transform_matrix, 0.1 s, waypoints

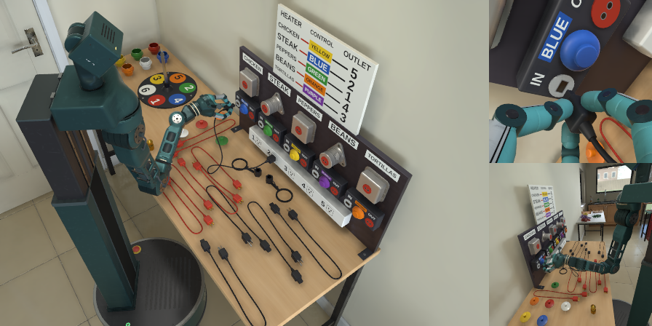R 415 412 188, 78 46 -42, -37 -20 -91, 16, tips 0 -6 150, 18 10 151, -18 11 151. Base. Camera 362 -954 1308, 6 68 -73, 100 -8 1
matrix: 0.502 -0.369 0.782 0.415 -0.865 -0.204 0.459 0.412 -0.010 -0.907 -0.422 0.188; gripper: 0.016; thumb: 0.000 -0.006 0.150; index: 0.018 0.010 0.151; middle: -0.018 0.011 0.151
base: 0.000 0.000 0.000

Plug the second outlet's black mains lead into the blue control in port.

matrix: 0.501 -0.369 0.783 0.415 -0.865 -0.201 0.459 0.413 -0.012 -0.907 -0.420 0.188; gripper: 0.001; thumb: 0.000 0.010 0.139; index: -0.010 -0.006 0.133; middle: 0.009 -0.005 0.134
base: 0.000 0.000 -0.001
